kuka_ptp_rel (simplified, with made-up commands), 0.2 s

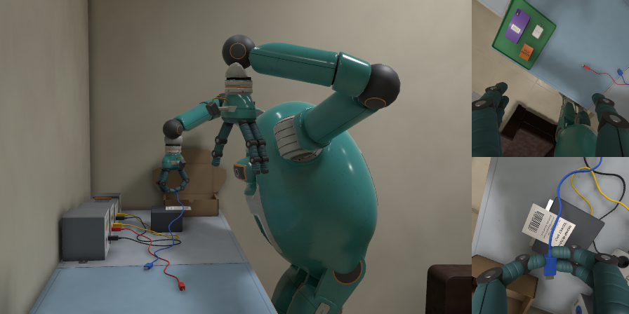R joints 91 104 -80 130 95 -73 19, 362 -353 886, -1 0 -100, 89 47 -1, 8, tips 0 -14 128, 12 9 129, -12 13 131. L joints 97 135 -60 120 -59 100 -46, 265 471 1092, 0 0 -100, 50 -87 0, 126, tips 0 75 145, 12 -74 147, -12 -74 147. Torso joints 428. Base. Camera 454 1600 1224, -16 -98 -10, -99 16 1

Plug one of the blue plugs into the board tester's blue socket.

R: PTP_REL {A1 0.02, A2 -1.87, A3 0.33, A4 -2.76, A5 0.25, A6 -0.55, A7 -1.91}
R: GRIP(0.0)
L: PTP_REL {A1 -0.03, A2 -0.11, A3 0.08, A4 0.00, A5 0.00, A6 0.03, A7 0.12}
